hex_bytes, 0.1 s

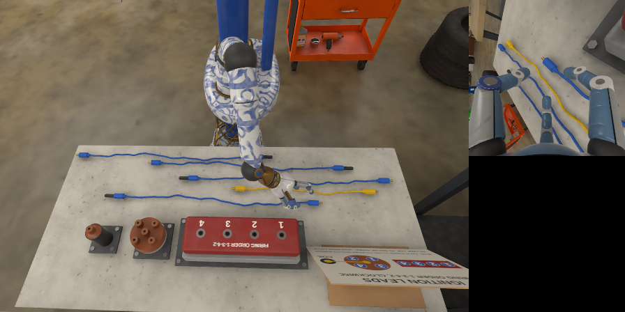R 211 932 405, 71 70 -4, -70 71 5, 62, tips 0 -39 147, 34 19 147, -34 19 147. Base. Camera 1014, -3 85 52, 100 3 0

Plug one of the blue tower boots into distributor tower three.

7F180C834800800800904800800800800800800800800800800800800
